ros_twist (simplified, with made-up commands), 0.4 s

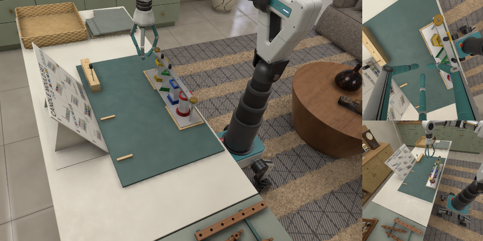R 516 -226 987, 1 2 -100, -54 84 1, 25, tips 0 -19 199, 16 10 199, -17 10 199. Base. Camera 881 711 1664, -37 -58 -73, -89 44 10

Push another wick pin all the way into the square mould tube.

twist: {linear: {x: 0.204, y: -0.081, z: -0.004}, angular: {x: 0.00, y: 0.01, z: 0.00}}
gripper: {position: 0.025}
thumb: {thumb_x: 0.000, thumb_y: 0.000, thumb_z: 0.000}
index: {index_x: 0.000, index_y: 0.000, index_z: 0.000}
middle: {middle_x: 0.000, middle_y: 0.000, middle_z: 0.000}
cmd_vel: {linear: {x: 0.000, y: 0.000}, angular: {z: 0.000}}
